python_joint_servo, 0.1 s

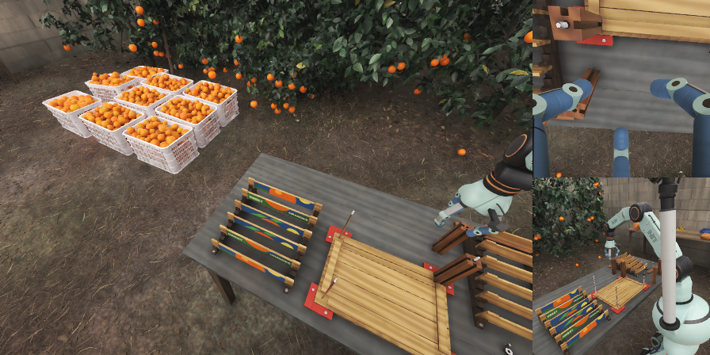R joints 9 32 77 1 63 -74, 560 -90 214, 0 0 -100, 43 90 0, 67, tips 0 -42 147, 36 21 146, -36 21 147. Torso joints 277. Base. Head 27 47. Camera 44 246 727, 61 31 -73, 45 -89 0
arm.servo_j([0.160, 0.554, 1.352, 0.025, 1.103, -1.292])
arm.gripper.move(0.067)
arm.move_thumb(0.000, -0.042, 0.147)
arm.move_index(0.036, 0.021, 0.146)
arm.move_middle(-0.036, 0.021, 0.147)
torso.move(0.277)
base.move(0.000, 0.000, 0.000)
head.move(0.465, 0.818)

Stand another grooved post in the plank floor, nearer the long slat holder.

arm.servo_j([0.225, 0.667, 1.162, 0.034, 1.183, -1.183])
arm.gripper.move(0.068)
